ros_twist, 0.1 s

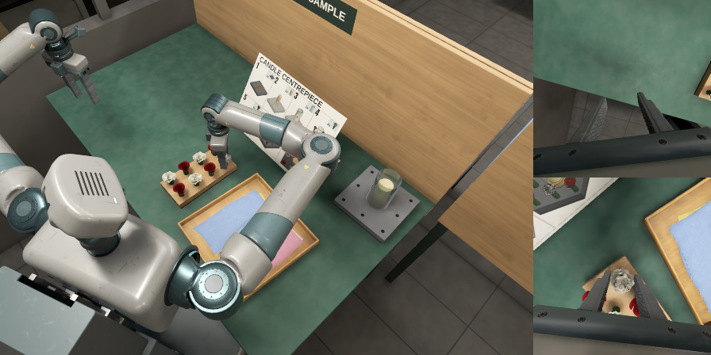R 541 3 62, 0 -1 -100, -94 -34 0, 46. L 487 472 238, 0 0 -100, 0 -100 0, 61. Base. Camera -76 -408 1078, 50 20 -84, 39 -92 1

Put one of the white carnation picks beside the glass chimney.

right_twist: {linear: {x: 0.000, y: 0.001, z: 0.020}, angular: {x: 0.00, y: 0.00, z: 0.00}}
right_gripper: {position: 0.043}
left_twist: {linear: {x: 0.000, y: 0.000, z: 0.000}, angular: {x: 0.00, y: 0.00, z: 0.00}}
left_gripper: {position: 0.061}
cmd_vel: {linear: {x: 0.000, y: 0.000}, angular: {z: 0.00}}
